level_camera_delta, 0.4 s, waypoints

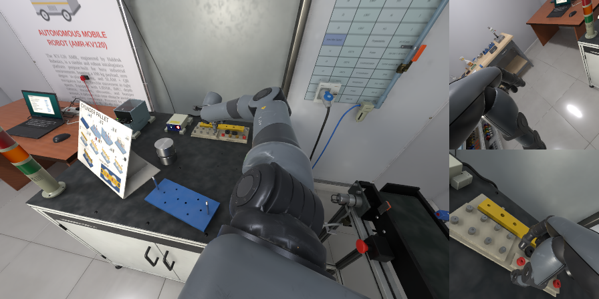R -42 530 798, 0 100 -4, 25 3 97, 24, tips 17 18 124, 26 73 125, 6 44 74, -13 40 66. L -512 133 -270, 0 100 0, 90 0 -44, 96, tips 17 13 122, 29 -106 123, 6 -107 125, -18 -107 121. Base. Head -64 41. Camera 622, 0 66 75, 100 0 0

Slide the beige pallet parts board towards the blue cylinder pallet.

R529535513503496499503t500498500i500503500m500500501r500500499 L500501500
